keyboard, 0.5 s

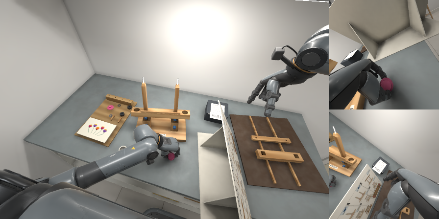R 320 348 318, -21 88 -42, 20 46 87, 70, tips 17 -13 122, 29 103 124, 6 44 75, -13 40 67. L 32 666 281, 3 100 -3, -97 2 -25, 12, tips 16 -25 123, 25 -62 124, 6 -45 63, -14 -43 56. Base. Head 17 49. Camera 684, 0 75 66, 100 0 0

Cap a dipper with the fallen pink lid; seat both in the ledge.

R> x1 L> thumb -2 9 2 index 1 -8 2
